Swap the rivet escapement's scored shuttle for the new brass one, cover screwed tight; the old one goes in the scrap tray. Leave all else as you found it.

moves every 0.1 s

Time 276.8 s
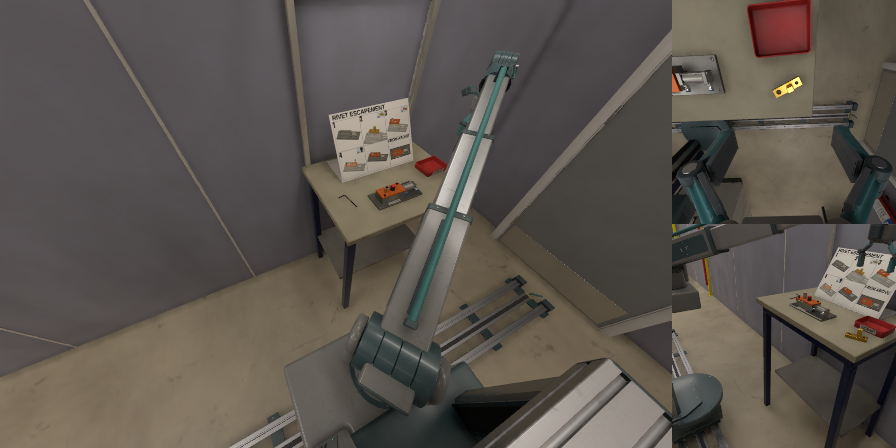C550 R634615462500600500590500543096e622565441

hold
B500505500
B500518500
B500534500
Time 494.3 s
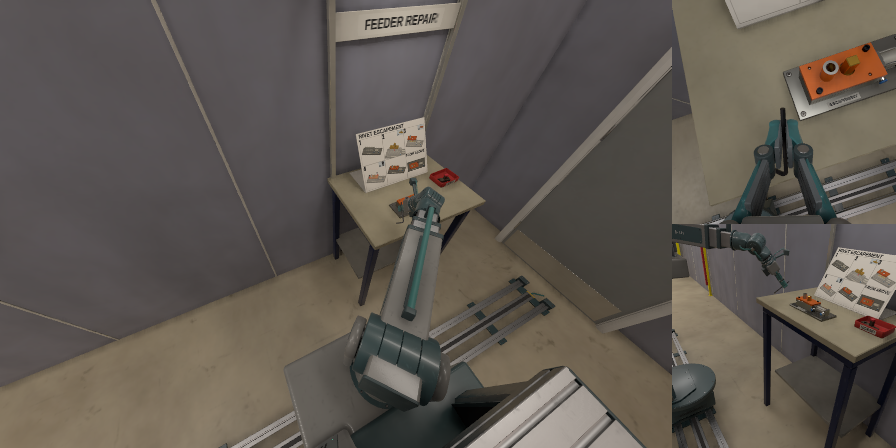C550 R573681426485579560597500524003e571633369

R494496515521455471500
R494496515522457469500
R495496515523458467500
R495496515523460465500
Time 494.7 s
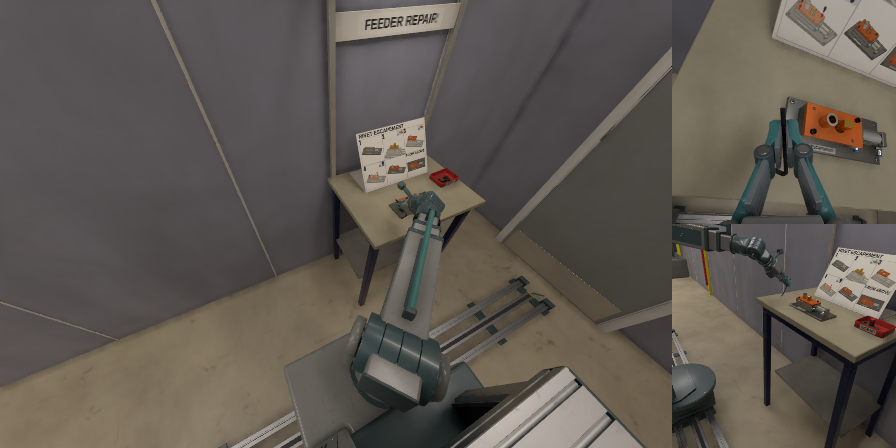C550 R571680430480570568575466557003e573637369

R495496515524462464500
R495497515525465462500
R495497515525467461500
R495499514523472462500
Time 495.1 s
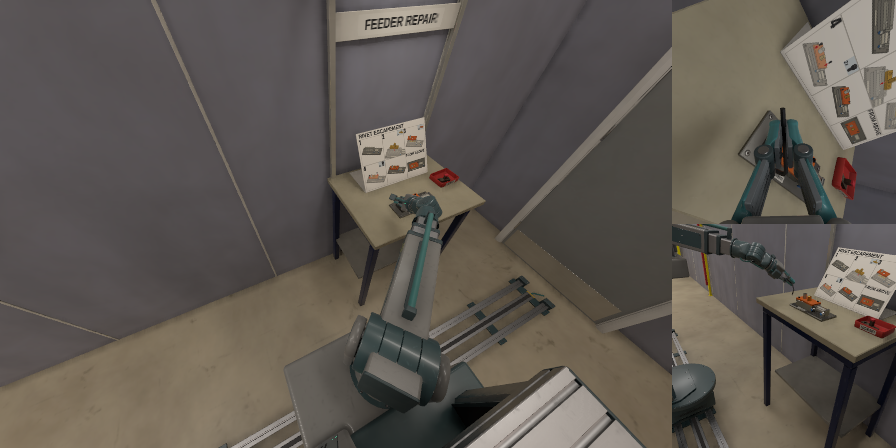C550 R569679435476559577527428563003e573641369

R496502512520477466500
R497508509515484475500
R499514505510490484500
R500513502505495491500
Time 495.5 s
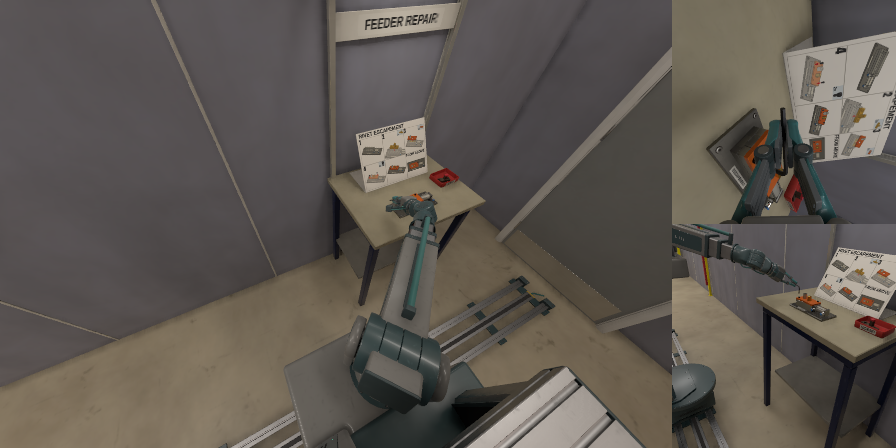C550 R568681438476551583491414550003e572647369

R500508501
hold
hold
R500501500
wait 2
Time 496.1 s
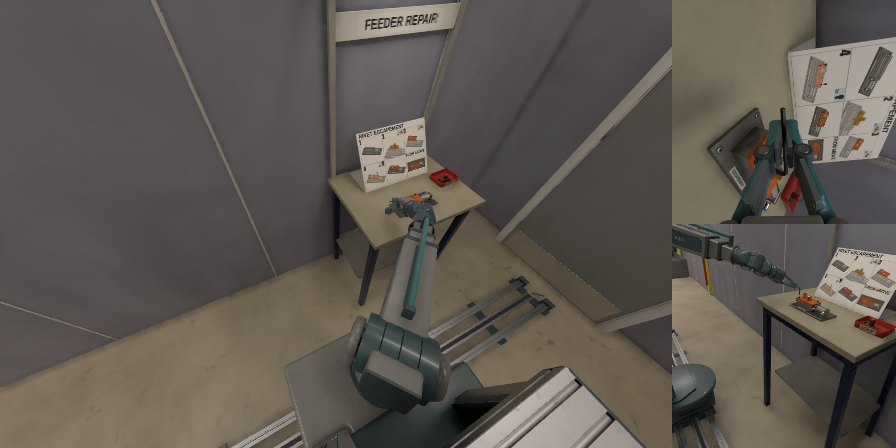C550 R568683439477550583486413548003e572649369

R500504500500499500500
R500507499
R500509499
R500508500
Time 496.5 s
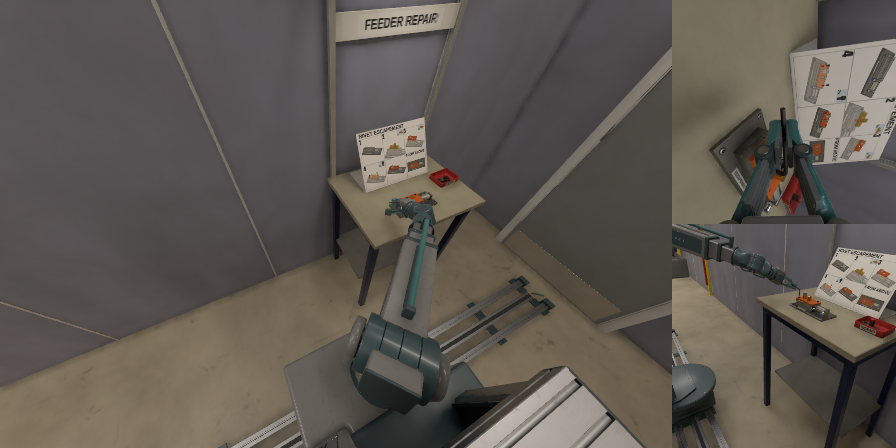C550 R568685438476550583486413548003e572650369

R499505501
R499503502
R498502501
R497501498
